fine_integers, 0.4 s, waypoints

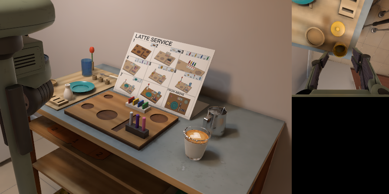R 454 396 89, 0 -1 -100, -97 -26 0, 66. Base. Camera -167 -689 546, 74 51 -43, 59 -81 6
45420,39603,8941,24889,-19127,84,6596,0,0,0

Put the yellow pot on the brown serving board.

45558,39614,7277,24900,-19148,-34,6594,3,-4,1
